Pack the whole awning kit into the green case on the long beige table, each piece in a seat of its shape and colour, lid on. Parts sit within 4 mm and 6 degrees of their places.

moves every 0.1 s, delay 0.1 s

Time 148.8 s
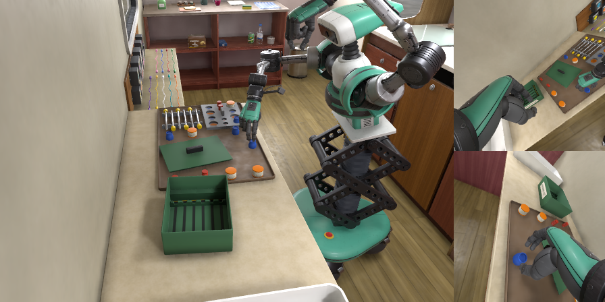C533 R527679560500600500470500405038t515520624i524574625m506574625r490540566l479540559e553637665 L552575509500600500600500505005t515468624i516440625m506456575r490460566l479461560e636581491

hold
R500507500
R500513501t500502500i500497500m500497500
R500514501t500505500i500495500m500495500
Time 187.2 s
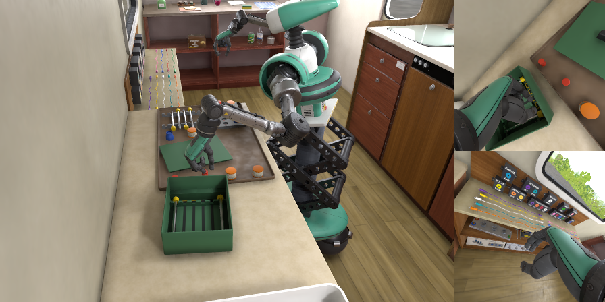C533 R495650737500600500403500526029t515525624i524569625m507569625r490540566l479539560e596626757 L485665483539592502591461513005t515467625i516439626m506456574r490460566l478461560e556647512

L486500555501499505500e504507502
L486500555501499504500e502504501
L485500555500500504500e497504501
L485500555500500505500e493503501
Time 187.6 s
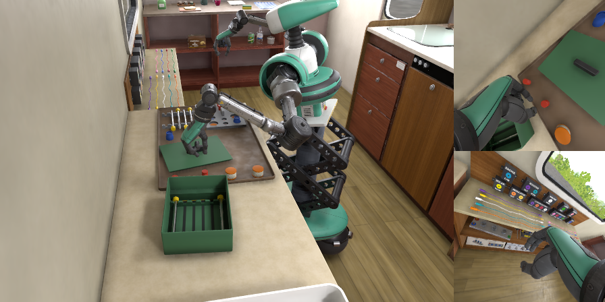C533 R495650737500600500403500526029t515525624i524569625m507569625r490540566l479539560e596627757 L478665507532595502594468514005t515467625i516439626m506456574r490460566l478461560e558651513

L485500554501499505500e491500500
L486501554501499505500
L486500554500499505500
L485500554500499505500
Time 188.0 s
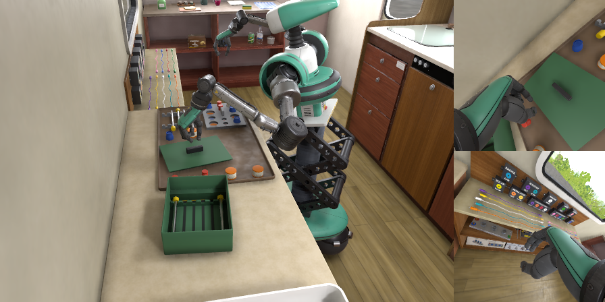C533 R495650737500600500403500526029t515525624i524569625m507569625r490540566l479539560e596626757 L470665530525597502596475515005t515467625i516439626m506456574r490460566l478461560e554651513

L485500553500500505500
L486501553500500505500
L486502553500499504500
L486503553500499504500
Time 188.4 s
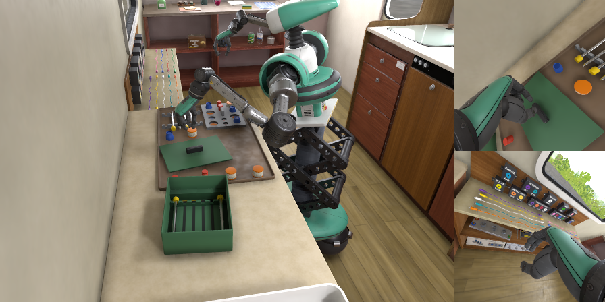C533 R495650737500600500403500526029t515525624i524569625m507569625r490540566l479539560e596626757 L463666554517598501597483516005t515467625i516439626m506456574r490460566l478461560e543646513

L486505553500499505500
L485506552500499506500
L486507552500499505500
L486508553500499505500
